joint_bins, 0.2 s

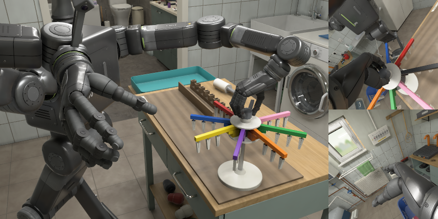R joints 5 124 17 137 -125 80 -11, 422 -377 506, 91 4 -42, 8 -99 8, 96, tips 15 -12 123, 21 106 124, 4 106 125, -13 107 122, -28 104 102. L joints 97 23 -97 54 128 -112 -124, 487 177 259, 0 -1 -100, 94 34 -1, 25, tips 16 -26 124, 22 -66 125, 3 -67 125, -13 -62 121, -28 -64 110. Torso joints 378. Base. Camera 617 -691 724, -38 80 -47, 91 41 -3

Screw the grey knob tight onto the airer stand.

128 128 128 128 128 128 128 255 128 128 128 128 128 128 128 128 128 128 128 128 128 128 128 128 129 129 129 129 130 133 29 128 130 128 128 126 128 128 127 129 128 128 128 128 128 128 128 128 128 128
